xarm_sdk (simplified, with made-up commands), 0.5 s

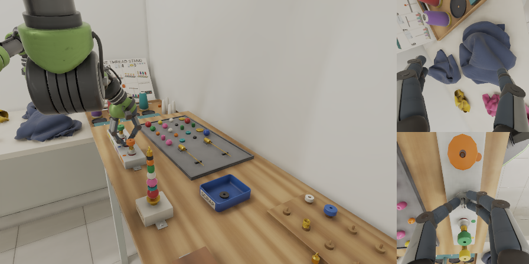R 440 -4 52, -2 2 -100, -84 54 2, 10, tips 0 -13 144, 12 14 147, -12 13 147. L 520 467 148, 49 27 -83, -80 -25 -55, 126, tips 0 75 145, 12 -74 147, -12 -74 147. Base. Camera -157 -542 419, 84 37 -40, 41 -91 1
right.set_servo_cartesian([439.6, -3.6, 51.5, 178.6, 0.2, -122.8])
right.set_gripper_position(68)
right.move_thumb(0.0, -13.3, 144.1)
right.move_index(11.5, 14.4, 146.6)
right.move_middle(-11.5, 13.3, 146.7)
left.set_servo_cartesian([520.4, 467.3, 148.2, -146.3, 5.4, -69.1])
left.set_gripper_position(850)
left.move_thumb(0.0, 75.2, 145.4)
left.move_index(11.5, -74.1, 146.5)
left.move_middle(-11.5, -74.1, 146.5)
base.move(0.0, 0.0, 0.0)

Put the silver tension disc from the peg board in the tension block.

right.set_servo_cartesian([439.2, -4.2, 52.8, 178.6, 0.1, -122.8])
right.set_gripper_position(217)
right.move_thumb(0.0, -26.2, 145.6)
right.move_index(11.5, 24.1, 146.5)
right.move_middle(-11.5, 24.4, 146.7)
left.set_servo_cartesian([520.4, 467.0, 148.4, -146.3, 5.4, -69.1])
base.move(0.1, 0.0, 0.0)
